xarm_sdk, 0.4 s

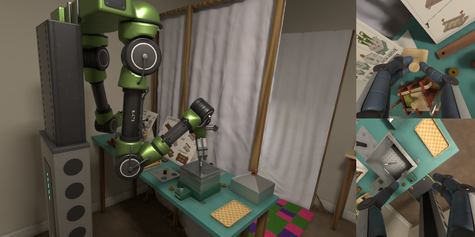R 390 -251 1072, 16 -2 -99, -57 -82 -8, 69, tips 0 -44 145, 12 43 147, -12 42 147. L 543 488 955, 58 27 -77, -46 -67 -58, 12, tips 0 15 145, 12 -14 146, -12 -14 145. Base. Camera -295 -846 1436, 65 72 -23, 75 -66 6
right.set_servo_cartesian([390.0, -250.8, 1072.2, -175.6, -8.0, -35.4])
right.set_gripper_position(466)
right.move_thumb(0.0, -43.7, 145.3)
right.move_index(11.5, 42.7, 146.5)
right.move_middle(-11.5, 42.4, 146.7)
left.set_servo_cartesian([542.7, 487.5, 955.3, -142.7, -15.1, -46.1])
left.set_gripper_position(78)
left.move_thumb(0.0, 14.5, 144.6)
left.move_index(11.5, -14.0, 146.1)
left.move_middle(-11.5, -14.2, 145.4)
base.move(0.0, 0.0, 0.0)

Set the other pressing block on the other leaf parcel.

right.set_servo_cartesian([390.2, -250.9, 1072.1, -175.6, -8.0, -35.4])
right.set_gripper_position(467)
right.move_thumb(0.0, -43.8, 145.2)
right.move_index(11.5, 43.0, 146.5)
right.move_middle(-11.5, 42.8, 146.7)
left.set_servo_cartesian([511.6, 544.8, 967.5, -163.9, -24.6, -5.0])
left.set_gripper_position(0)
left.move_thumb(0.0, -4.5, 135.6)
left.move_index(11.5, 3.0, 138.1)
left.move_middle(-11.5, 1.8, 138.4)
base.move(0.0, -0.2, 0.0)
